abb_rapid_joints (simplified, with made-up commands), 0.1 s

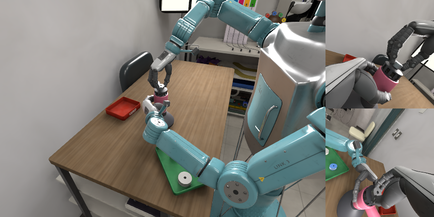R joints 126 37 -117 113 79 -44 45, 514 -90 194, 1 -1 -100, 79 61 0, 20, tips 15 28 124, 24 62 126, 6 63 125. L joints 41 7 -33 78 89 -52 16, 514 -92 117, -42 -88 -22, -90 43 0, 52, tips 15 -14 124, 21 -81 125, 4 -81 125. Torso joints 258. Base. Camera 425 541 541, 10 -80 -59, -99 -13 0
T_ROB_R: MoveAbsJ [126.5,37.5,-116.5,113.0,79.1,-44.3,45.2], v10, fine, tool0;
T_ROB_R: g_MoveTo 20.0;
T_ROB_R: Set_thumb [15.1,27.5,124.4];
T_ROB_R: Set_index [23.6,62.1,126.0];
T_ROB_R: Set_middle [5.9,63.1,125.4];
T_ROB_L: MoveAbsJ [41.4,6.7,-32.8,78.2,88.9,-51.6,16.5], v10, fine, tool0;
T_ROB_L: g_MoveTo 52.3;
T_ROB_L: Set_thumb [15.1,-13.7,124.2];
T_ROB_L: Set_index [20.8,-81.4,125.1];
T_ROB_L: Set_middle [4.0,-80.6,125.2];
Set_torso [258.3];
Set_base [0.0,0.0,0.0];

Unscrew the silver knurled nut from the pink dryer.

T_ROB_R: MoveAbsJ [122.8,39.4,-113.6,106.5,99.1,-40.9,8.8], v300, fine, tool0;
T_ROB_R: g_MoveTo 4.9;
T_ROB_R: Set_thumb [16.0,41.1,121.2];
T_ROB_R: Set_index [22.6,53.2,122.8];
T_ROB_R: Set_middle [5.8,56.7,123.2];
T_ROB_L: MoveAbsJ [41.6,6.8,-32.8,78.2,88.9,-51.7,16.7], v10, fine, tool0;
T_ROB_L: g_MoveTo 37.3;
T_ROB_L: Set_thumb [18.4,-50.0,114.3];
T_ROB_L: Set_index [20.2,-56.5,120.1];
T_ROB_L: Set_middle [4.3,-65.7,121.2];
